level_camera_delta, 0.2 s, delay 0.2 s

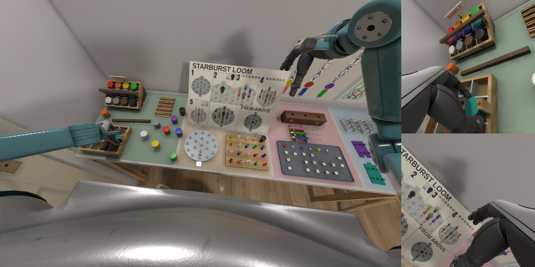R 271 273 351, 0 100 0, 11 0 99, 96, tips 15 -12 123, 21 106 124, 4 106 125. L -397 554 299, 0 100 0, 51 0 -86, 26, tips 15 -19 124, 15 -75 126, 7 -44 69. Base. Camera 604, 0 87 50, 100 0 0

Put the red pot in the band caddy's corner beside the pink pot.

R500500500t500500500 L517464504500499500501t500500500i500500500m500501505 B500500500
